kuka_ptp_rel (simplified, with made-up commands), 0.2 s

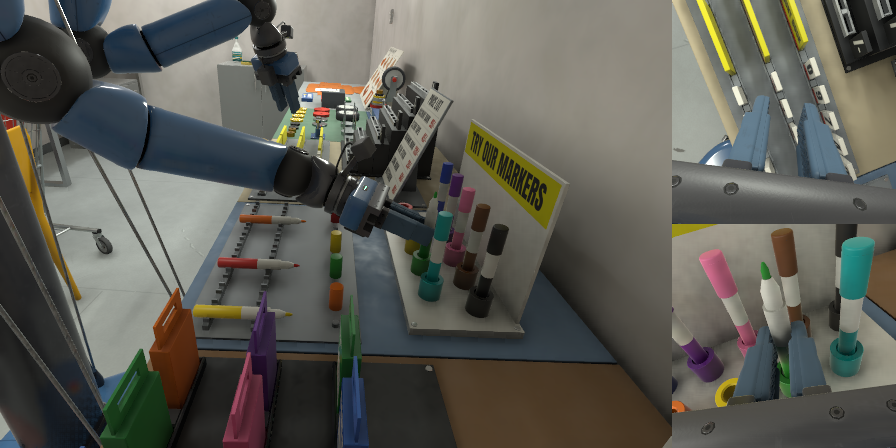R joints -35 10 58 -86 -48 -76, 599 -48 80, 93 -25 -28, -26 -97 0, 15. L joints 20 -18 130 -16 -92 -144, 347 380 173, 22 38 -90, 87 -50 0, 27. Torso joints 802. Base. Camera 453 -544 346, 2 88 -47, 100 0 5

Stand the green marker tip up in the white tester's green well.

R: PTP_REL {A1 -0.07, A2 0.95, A3 -3.21, A4 -2.04, A5 0.02, A6 3.06}
R: GRIP(26.8)
L: PTP_REL {A1 0.02, A2 -0.04, A3 0.05, A4 0.01, A5 0.02, A6 -0.01}
